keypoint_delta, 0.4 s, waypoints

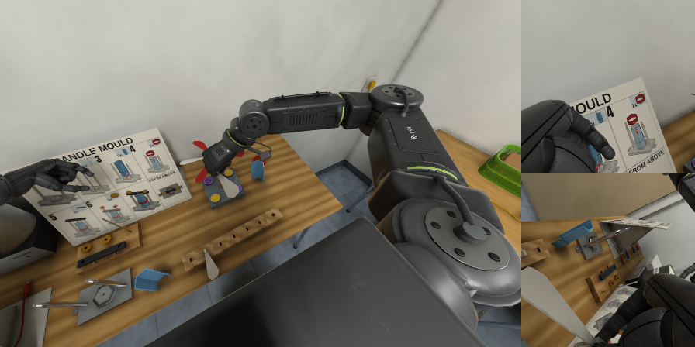R -125 411 306, -25 94 25, -76 -3 -65, 0, tips 12 33 105, 14 46 106, 5 37 55, -8 35 49, -18 34 44. L -437 361 243, 53 82 21, 26 7 -96, 16, tips 13 -19 105, 13 -60 106, 5 -36 62, -9 -33 56, -18 -33 50. Base. Head -27 54. Camera 655, 0 81 59, 100 0 0

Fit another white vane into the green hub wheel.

R487487573489495506490495504t501508497i501493498m500500500r500500500l500500501 L500500500498500504501501496t501500500i500501500m500500500r500500500l500500500 B500500500
